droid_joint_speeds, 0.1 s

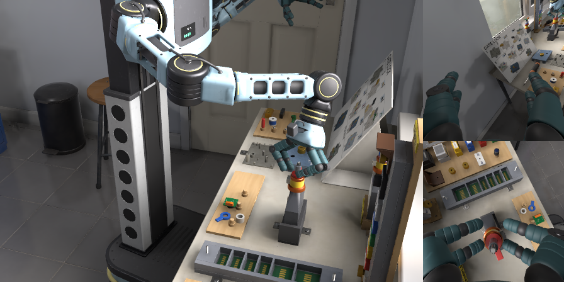R joints 76 32 -81 69 -120 107 46, 554 -293 170, -9 -43 -90, -98 20 0, 26, tips 19 -22 110, 19 21 110, -19 22 109, -19 -22 109. L joints -35 25 81 116 112 -88 15, 286 498 323, 84 -40 -36, -52 -78 -35, 112, tips 19 66 131, 19 -66 131, -19 -66 131, -19 66 131. Torso joints 705. Base. Camera 854 -1223 834, -42 75 -51, 88 48 0

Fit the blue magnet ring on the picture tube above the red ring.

[0.00, 0.00, 0.00, 0.00, 0.00, 0.00, 0.00, 0.71, 0.000, 0.000, 0.000, 0.000, 0.000, 0.000, 0.000, 0.000, 0.000, 0.000, 0.000, 0.000, 0.00, 0.00, 0.00, 0.00, 0.00, 0.00, 0.00, 0.00, 0.000, 0.000, 0.000, 0.000, 0.000, 0.000, 0.000, 0.000, 0.000, 0.000, 0.000, 0.000, 0.000, 0.000, 0.000, 0.00]
